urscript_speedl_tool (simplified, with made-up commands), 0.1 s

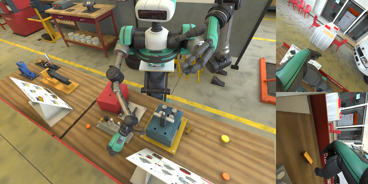R -225 779 290, -63 77 13, -19 1 -98, 30, tips 15 16 124, 15 77 126, 6 44 75, -10 40 66, -22 39 60. L 100 224 358, -89 45 -7, -16 -17 97, 96, tips 15 12 123, 21 -106 124, 4 -106 125, -13 -107 122, -28 -104 102. Base. Camera 1647, -7 73 68, 100 10 0

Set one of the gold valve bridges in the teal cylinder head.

right: speedl(in_tool([0.024, 0.002, 0.027, -0.02, 0.01, -0.03]), a=5)
right: rq_move(177)
right: set_thumb([0.000, 0.000, 0.000])
right: set_index([0.000, 0.000, 0.000])
right: set_middle([0.000, 0.000, 0.000])
right: set_ring([0.000, 0.000, 0.000])
right: set_little([0.000, 0.000, 0.000])
left: speedl(in_tool([0.000, 0.000, 0.000, 0.00, 0.00, 0.00]), a=5)
left: rq_move(0)
left: set_thumb([0.000, 0.000, 0.000])
left: set_index([0.000, 0.000, 0.000])
left: set_middle([0.000, 0.000, 0.000])
left: set_ring([0.000, 0.000, 0.000])
left: set_little([0.000, 0.000, 0.000])
set_base([0.000, 0.000, 0.00])
